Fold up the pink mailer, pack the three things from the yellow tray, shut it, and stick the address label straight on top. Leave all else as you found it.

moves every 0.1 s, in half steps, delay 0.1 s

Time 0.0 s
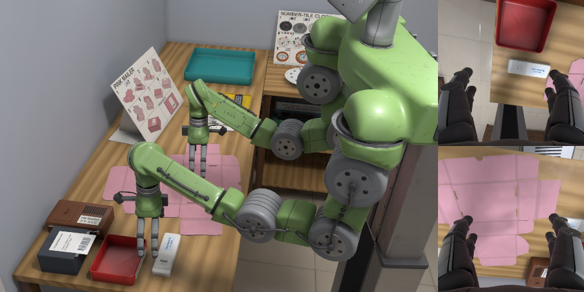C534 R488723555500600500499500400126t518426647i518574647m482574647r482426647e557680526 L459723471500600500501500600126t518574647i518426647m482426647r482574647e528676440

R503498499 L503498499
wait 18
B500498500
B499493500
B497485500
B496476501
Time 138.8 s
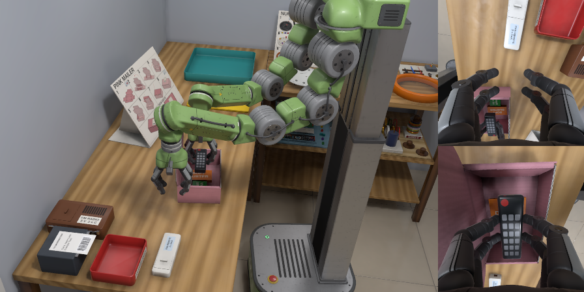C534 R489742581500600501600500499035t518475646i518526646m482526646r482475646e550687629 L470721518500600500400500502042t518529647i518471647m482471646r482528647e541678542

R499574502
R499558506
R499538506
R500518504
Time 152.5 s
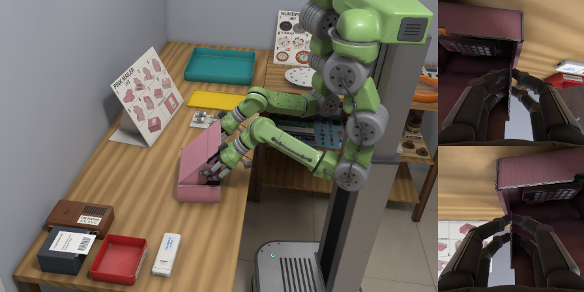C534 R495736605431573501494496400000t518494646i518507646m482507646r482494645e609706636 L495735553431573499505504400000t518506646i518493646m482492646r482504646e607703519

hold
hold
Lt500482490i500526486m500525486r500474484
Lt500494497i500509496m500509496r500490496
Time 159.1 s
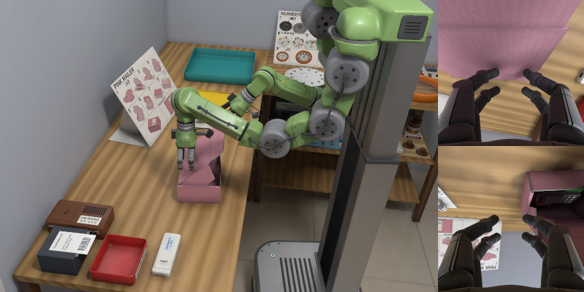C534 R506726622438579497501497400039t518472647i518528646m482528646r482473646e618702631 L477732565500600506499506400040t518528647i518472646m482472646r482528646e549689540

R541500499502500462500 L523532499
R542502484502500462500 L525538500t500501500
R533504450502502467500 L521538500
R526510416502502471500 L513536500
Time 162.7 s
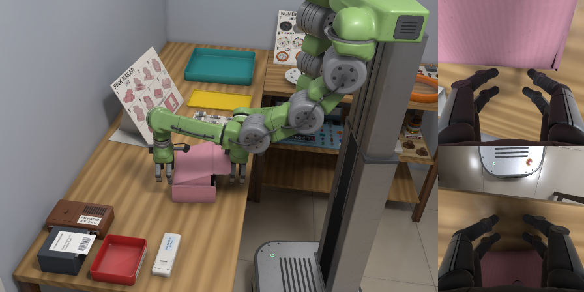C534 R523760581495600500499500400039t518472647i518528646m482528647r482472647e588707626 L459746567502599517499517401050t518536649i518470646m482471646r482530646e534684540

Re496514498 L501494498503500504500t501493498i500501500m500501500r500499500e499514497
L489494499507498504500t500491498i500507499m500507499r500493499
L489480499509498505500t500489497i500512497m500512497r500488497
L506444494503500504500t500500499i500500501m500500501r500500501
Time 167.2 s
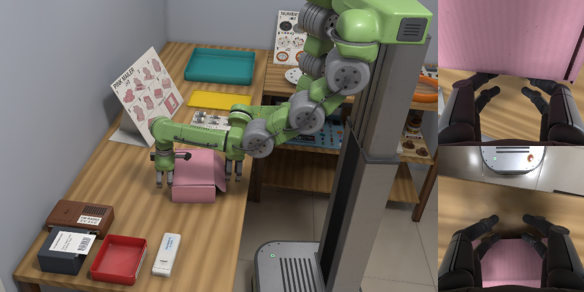C534 R519759582494600500501500400039t518472647i518528646m482527646r482472647e586708625 L458753568498598522501522402040t519528647i518472646m482472647r482528646e536688539

Rm500501501
Rm500501501
hold
R498496499
R494482499500500504500
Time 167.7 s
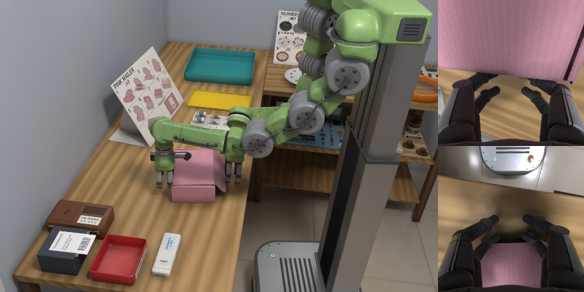C534 R519760582494600500501500400040t518472647i518528646m482528647r482472647e586708625 L458753568498598522501522402040t519528647i518472646m482472647r482528646e536688539

R489464499500500509500
R485452499501500512500
R480452499501502512500m500500499
R476454499501502512500
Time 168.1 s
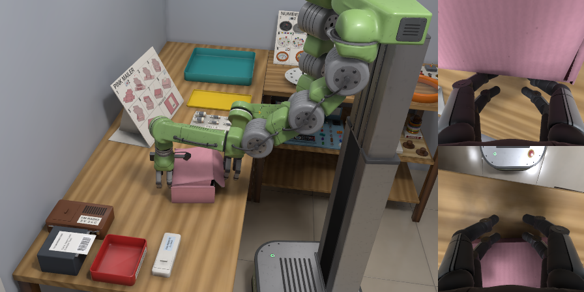C534 R517754582489599500501500400040t518472647i518528646m482528648r482472647e586707625 L458753568498598522501522402040t519528647i518472646m482472647r482528646e535688539

R473456499499500511500 Li500500501
R469460499
R464466499
R458476498501502494500r500500499
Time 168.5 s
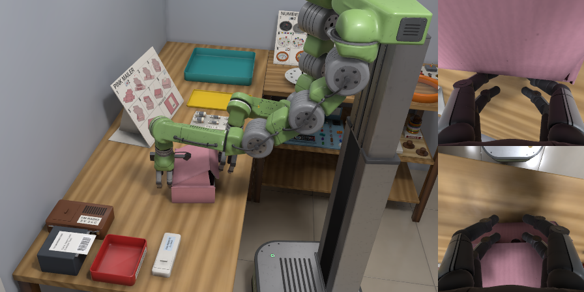C534 R512746582483599499502500400040t518472647i518528646m482528647r482472647e584707623 L458753568498598522501522402040t519528647i518472647m482472647r482528646e535688539

R455484499501502489500
R469490499500502491500
Li500500499
R498496499r500500501
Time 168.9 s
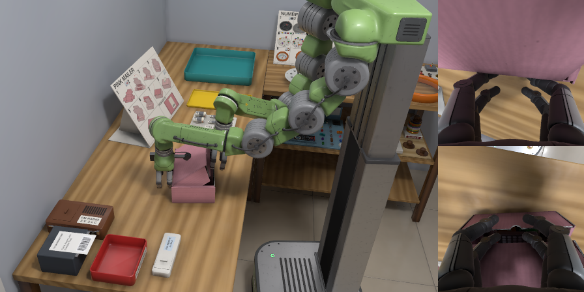C534 R504743582489599500501500400040t518472647i518528646m482528647r482472646e575705619 L458753568498597522501522402040t519528647i518472647m482472647r482528646e536688539

Li500500499
R500500500500500500500
R497508501
R495518502500498500500
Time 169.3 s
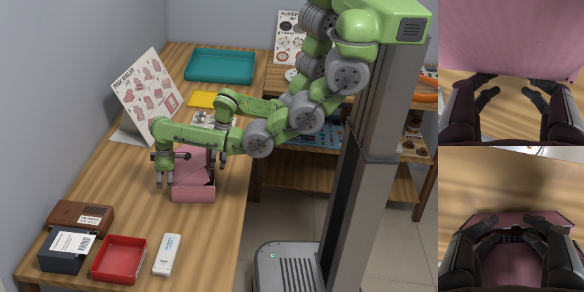C534 R504743582489599500501500400040t518472647i518528646m482528647r482472647e574705618 L458753568498598522501522402040t519528647i518472646m482472647r482528646e536688539

R493524501
R493524501500498500500 L503492499
R495514502m500499500 L496458491497500501500
L491422484493498501500
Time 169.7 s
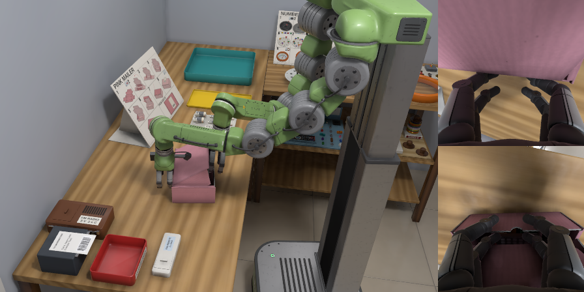C534 R502748582489599500502500400039t518472647i518528646m482529647r482472647e574705619 L458753568498598522501522402040t519528646i518472646m482472647r482528646e536688539

L498400478491498500500
L517402480489498499500
Rr500500499 L546418481489498499500
L573438486489500499500
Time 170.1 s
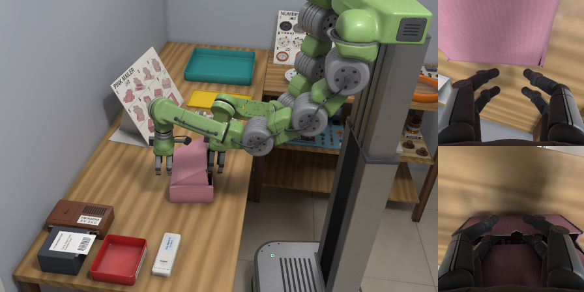C534 R502748582489599499503500400040t518472647i518528646m482528647r482472647e574705619 L459734563497599516503516401040t519528646i518472646m482472647r482528646e535686539

L588464492492500498500
L586484496494500499500
Rm500499500 L572510500
L560532502
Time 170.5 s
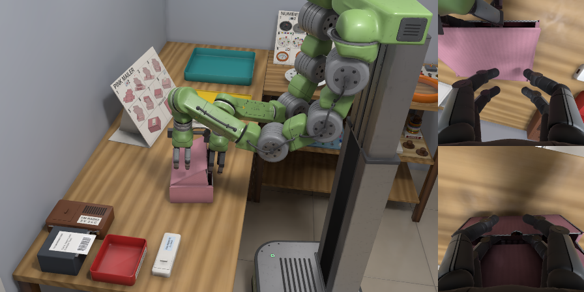C534 R502748582489599499503500400040t518472647i518528646m482528647r482472646e574705619 L476727561496599511503511401040t519528646i518472646m482472647r482528646e547691538

Rr500499501 L544546503499500497500
R502496501 L532546503
R511476501501500507500 L521532502
R520452504500502513500
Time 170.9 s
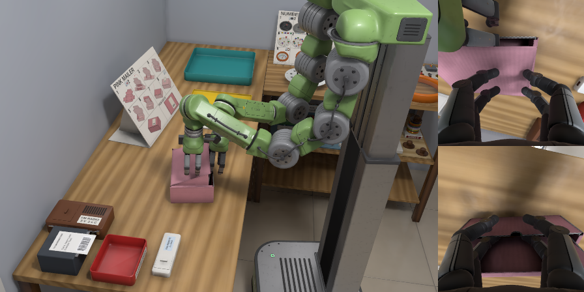C534 R503749582489599500503500400040t518472647i518528646m482527647r482471647e574705619 L483734561496599510502510401039t518527646i518472646m482472647r482528646e556696537

R546438515497502519500m500501500r500501500 Lt501501501
R563438531496502520500m500501500 L506508501
R542452561495502513500m500501500 L508518502
R502466587492500503500 L511526501
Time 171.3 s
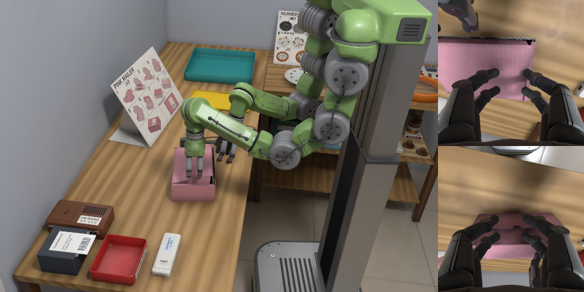C534 R512737587476597499504499400040t518472647i518528646m482527647r482471647e585706624 L484737562498599510503510401039t519527646i518472646m482472647r482528646e557697537

R470478600491498495500 L509532500
R460482601492498494500 L504530500
R460482601493500492500 L504526500
R462480602493500492500 L504522500
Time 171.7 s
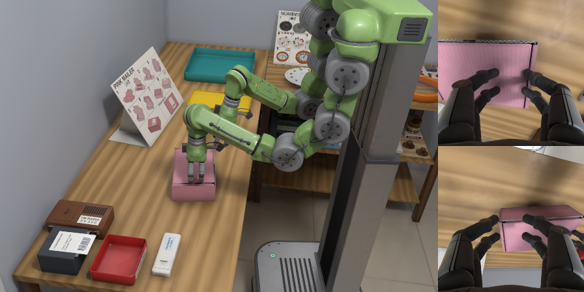C534 R506733606479597492504492400040t518472647i518528646m482528647r482471647e588705627 L486743562498599510503510401040t519528647i518472646m482472647r482528646e559699536

R462480602493498492500 L504514500
R464482594492498494500
R474488561 Lr500501502
R490494524 Lt500502500
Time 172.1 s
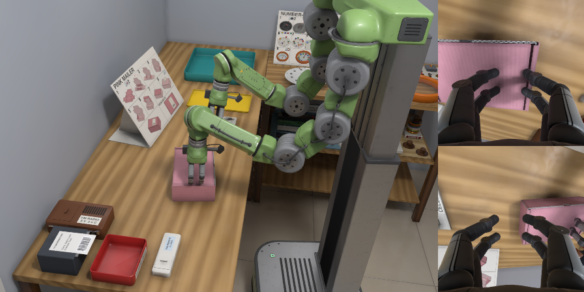C534 R499729626484598485505486401040t518472647i518528646m482528647r482471647e578703628 L486744562496599510503510401039t519527646i518472646m482472647r482528645e560699536

L504510500
hold
Lt499502501r500501503
hold
